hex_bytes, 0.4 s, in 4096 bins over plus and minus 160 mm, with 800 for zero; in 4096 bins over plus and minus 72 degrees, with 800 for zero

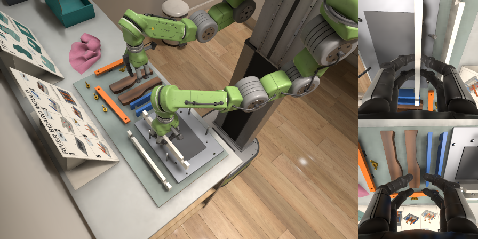R -111 807 696, 0 100 0, 62 0 -78, 20, tips 18 -18 147, 18 18 146, -18 18 146, -18 -18 146. L 8 864 443, 1 100 0, -79 1 -61, 5, tips 18 9 146, 18 -12 146, -18 -12 145, -18 10 145. Base. Camera 1789, 6 85 52, 100 -7 0

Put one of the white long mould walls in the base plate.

7FA800803800800800D7D8008008008008008008008008008008008007FB7E78C4800800800FFF800800800800800800800800800800800800800800800
